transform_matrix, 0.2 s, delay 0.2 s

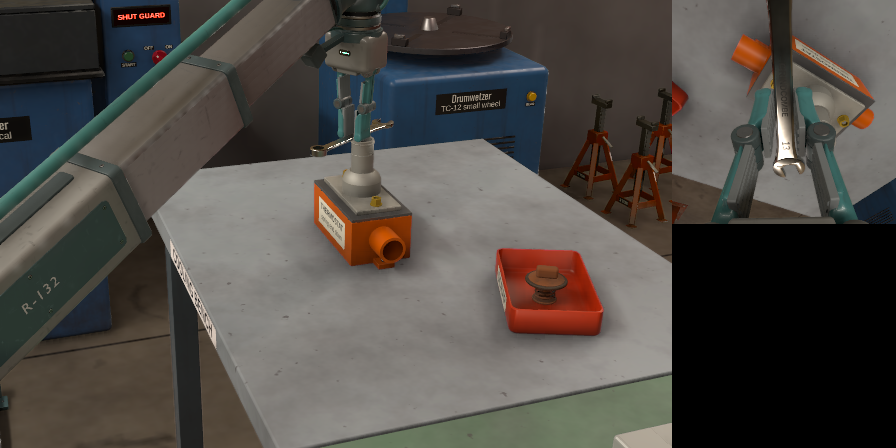R 659 406 209, 0 1 -100, -57 82 1, 13. Base. Camera 197 -816 635, 31 86 -40, 94 -33 2
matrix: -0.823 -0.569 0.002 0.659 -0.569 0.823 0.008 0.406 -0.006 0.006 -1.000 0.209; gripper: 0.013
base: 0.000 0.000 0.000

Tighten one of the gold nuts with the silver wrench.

matrix: -0.672 -0.741 -0.001 0.647 -0.741 0.672 0.000 0.344 0.000 0.001 -1.000 0.136; gripper: 0.000
